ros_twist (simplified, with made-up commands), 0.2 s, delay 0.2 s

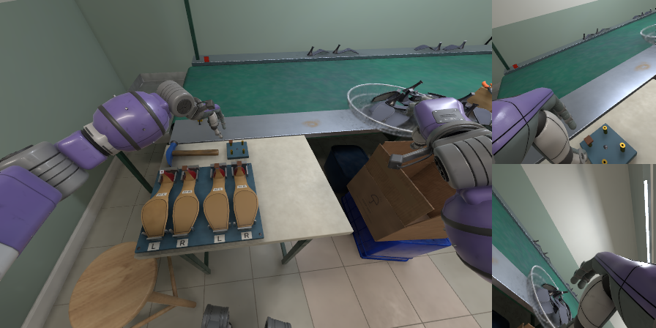R 586 -344 253, 55 -44 -71, 81 7 58, 68, tips 15 5 124, 23 88 125, 6 88 125, -10 41 66. L 658 187 118, 4 -30 -95, -100 -4 -3, 21, tips 15 -22 125, 15 -72 125, 6 -43 74, -10 -40 66. Base. Head 10 50. Camera 188 13 510, 63 11 -77, 17 -98 0

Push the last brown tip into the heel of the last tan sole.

right_twist: {linear: {x: 0.000, y: 0.000, z: 0.000}, angular: {x: 0.00, y: 0.00, z: 0.00}}
right_gripper: {position: 0.068}
right_thumb: {thumb_x: 0.000, thumb_y: 0.000, thumb_z: 0.000}
right_index: {index_x: 0.000, index_y: 0.000, index_z: 0.000}
right_middle: {middle_x: 0.000, middle_y: 0.000, middle_z: 0.000}
right_ring: {ring_x: 0.000, ring_y: 0.000, ring_z: 0.000}
left_twist: {linear: {x: 0.046, y: -0.029, z: -0.120}, angular: {x: -0.08, y: 0.04, z: 0.32}}
left_gripper: {position: 0.021}
left_thumb: {thumb_x: 0.000, thumb_y: 0.000, thumb_z: 0.000}
left_index: {index_x: 0.000, index_y: 0.000, index_z: 0.000}
left_middle: {middle_x: 0.000, middle_y: 0.000, middle_z: 0.000}
left_ring: {ring_x: 0.000, ring_y: 0.000, ring_z: 0.000}
cmd_vel: {linear: {x: 0.000, y: 0.000}, angular: {z: 0.00}}
head: {pan: 0.00, tilt: 0.00}
